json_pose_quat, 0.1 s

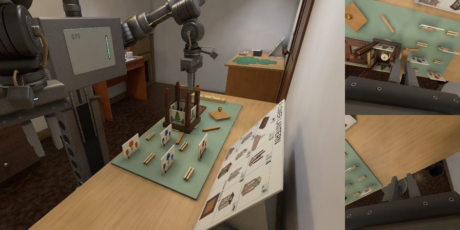R 490 -390 1086, 0 0 -100, -18 -98 0, 22. L 516 168 1052, 1 0 -100, 6 -100 0, 11. Base. Camera 866 -509 1312, -49 74 -46, 84 55 -1
{"right": {"position": [0.490, -0.390, 1.086], "rotation": [0.001, -0.996, 0.090, -0.001], "gripper": 0.022}, "left": {"position": [0.516, 0.168, 1.052], "rotation": [0.000, 1.000, 0.029, 0.004], "gripper": 0.011}, "base": [0.000, 0.000, 0.000]}

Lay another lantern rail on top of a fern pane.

{"left": {"position": [0.463, 0.181, 1.051], "rotation": [0.001, 0.999, 0.038, -0.001], "gripper": 0.000}}
